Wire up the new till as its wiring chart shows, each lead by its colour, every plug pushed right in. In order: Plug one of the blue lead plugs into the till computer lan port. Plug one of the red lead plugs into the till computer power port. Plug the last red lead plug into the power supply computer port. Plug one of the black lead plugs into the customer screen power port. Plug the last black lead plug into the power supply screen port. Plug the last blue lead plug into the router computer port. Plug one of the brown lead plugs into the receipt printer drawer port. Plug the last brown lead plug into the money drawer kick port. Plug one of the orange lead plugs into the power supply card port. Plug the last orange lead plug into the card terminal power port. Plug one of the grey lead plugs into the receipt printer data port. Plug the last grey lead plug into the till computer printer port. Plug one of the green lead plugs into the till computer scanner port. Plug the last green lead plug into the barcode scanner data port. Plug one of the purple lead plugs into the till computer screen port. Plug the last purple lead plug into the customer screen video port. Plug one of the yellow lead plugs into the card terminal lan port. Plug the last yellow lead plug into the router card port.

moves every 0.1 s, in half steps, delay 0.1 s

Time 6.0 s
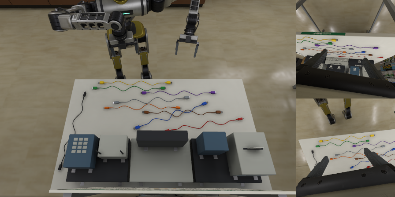C563 R468683412507600507599493511110e395640423 L558726443489574434597494477110e574673550

R500514521534538475500e449522498
R504512522542548472500e442530499
R504506522550556470500e434536501
R505498521557562469500e426540506
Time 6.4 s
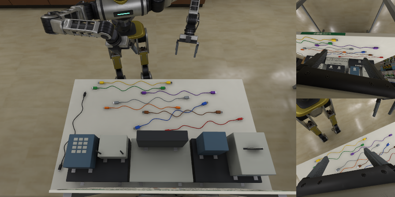C563 R469686416531591527594475475110e385644423 L558726443488574434597494477110e574673550

R504488514567570468500e423544513
R501480503578576469500e418546522
R494472490587580472500e417552528
R485470472595582474500e417552537
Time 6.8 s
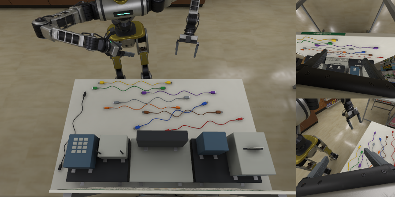C563 R469683418569560540558487420110e368653426 L558726443488574434597494477110e574673550

R474472455603584473500e418554547
R459478436610586472500e419552559
R442492422616584473500
R425510415621582472500
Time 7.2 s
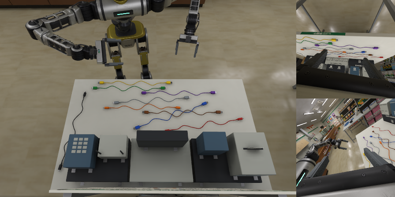C563 R462678407597518515504552415110e350665436 L558726443488574434597494477110e574672550

R409532416622580470500
R395554421620576466500
R384574436618574465500
R380592457614572465500
